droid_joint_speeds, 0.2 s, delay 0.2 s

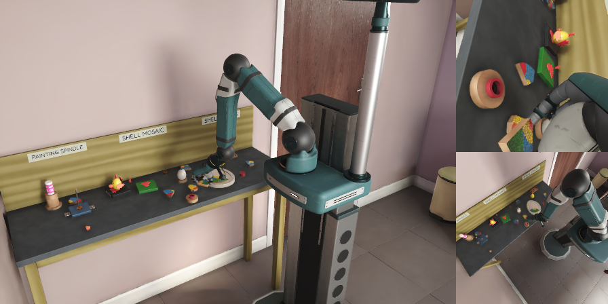R joints 69 45 132 -42 -41, 212 -434 72, -28 -36 -89, 79 -62 0, 28, tips 15 16 125, 15 75 125, 6 44 65. Torso joints 719. Base. Camera 931 925 924, -48 -77 -42, -85 53 0

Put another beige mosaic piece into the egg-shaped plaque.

[0.45, 0.02, -0.12, 0.09, -0.06, 0.86, 0.000, 0.000, 0.000, 0.000, 0.000, 0.000, 0.000, 0.000, 0.000, 0.000, 0.000, 0.000, 0.00]
